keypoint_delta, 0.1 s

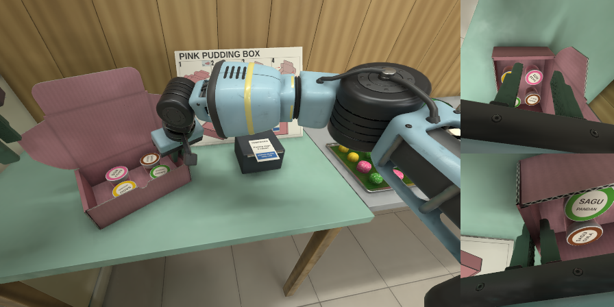R -147 350 404, -25 91 32, -78 1 -63, 9. L -359 189 244, -11 97 20, -48 -23 84, 38. Base. Head -16 40. Camera 405, 0 64 76, 100 0 0

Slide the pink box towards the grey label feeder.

R531499486499500497512500510 L500500500 B500500500 E500500
